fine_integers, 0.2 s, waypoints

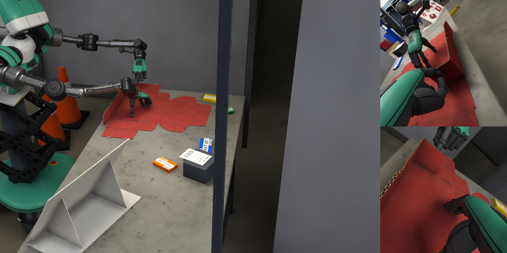R 692 -36 795, 3 3 -100, 24 97 3, 96, tips 16 -13 122, 21 106 124, 4 106 125, -13 107 122, -28 104 102. L 622 189 822, 1 -14 -99, -19 97 -14, 0, tips 33 -78 94, 29 -108 122, 5 -40 64, -10 -38 59, -22 -38 54. Base. Camera 1364 -2209 2071, -16 84 -52, 98 18 0
69189,-3597,79465,3758,30906,455,9600,1555,-1308,12185,2115,10572,12422,413,10623,12513,-1270,10665,12167,-2820,10434,10205,62185,18910,82193,3022,-31139,2283,0,3275,-7778,9448,2874,-10762,12188,534,-4013,6366,-963,-3752,5895,-2181,-3762,5426,0,0,0

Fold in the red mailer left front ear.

69020,-3688,76921,3890,31171,-16,9600,1876,-840,12311,2110,10617,12427,297,10864,12711,-1265,10681,12163,-2821,10476,10270,62999,15324,80804,677,-30593,1762,13,3274,-7775,9443,2879,-11039,12059,528,-4045,6420,-951,-3776,5963,-2166,-3763,5415,-3,-7,0
